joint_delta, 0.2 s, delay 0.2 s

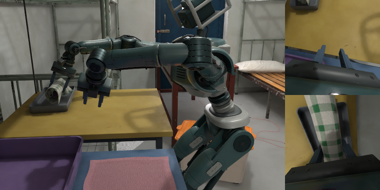R joints 101 7 -105 39 -79 65 -60, 709 -85 85, 41 13 -90, 91 0 42, 55. L joints -47 122 45 90 -40 63 -84, 509 276 123, 18 -54 -82, -97 5 -24, 43. Torso joints 258. Base. Camera 415 1260 444, -9 -95 -29, -100 10 -2

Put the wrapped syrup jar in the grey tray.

R469478526355518499362487 L501499500501499500500500 B500500500
